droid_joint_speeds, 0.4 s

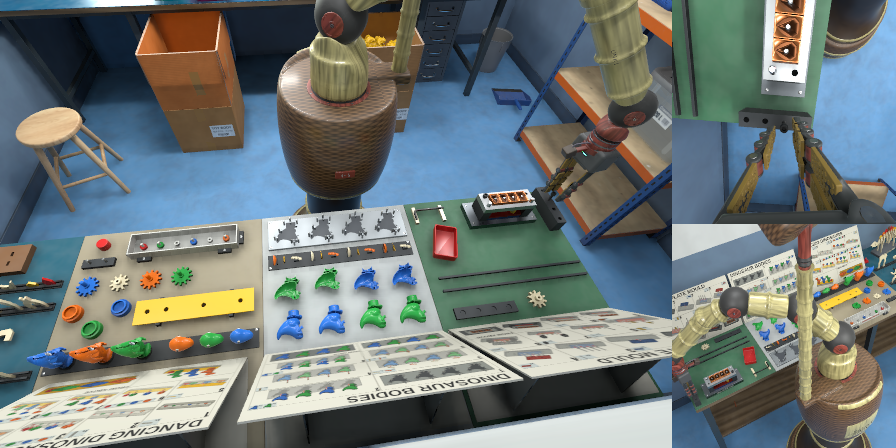R joints -61 41 28 69 0 42 -36, 362 595 82, 0 -1 -100, -99 -12 0, 27. Torso joints 282. Base. Camera 877 -134 800, -56 10 -83, 14 99 2

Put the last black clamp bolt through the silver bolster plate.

[0.00, 0.00, 0.00, 0.00, 0.00, 0.00, 0.00, 1.00, 0.000, 0.000, 0.000, 0.000]
